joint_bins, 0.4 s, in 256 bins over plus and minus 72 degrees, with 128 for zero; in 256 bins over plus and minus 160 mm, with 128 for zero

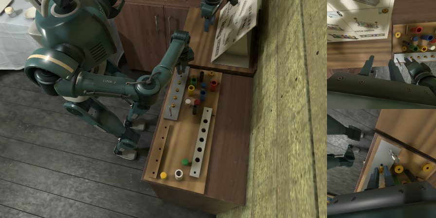R joints 78 -6 -93 76 -101 86 -44, 407 117 70, 0 0 -100, 80 60 0, 15. L joints 98 49 -88 89 -85 97 -156, 506 268 231, 0 -1 -100, -29 -96 1, 42. Torso joints 394. Base. Camera 543 -554 917, -18 46 -87, 97 24 -7

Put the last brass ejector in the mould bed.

127 128 127 127 127 127 128 1 128 128 128 128 128 128 128 97 128 128 128 128
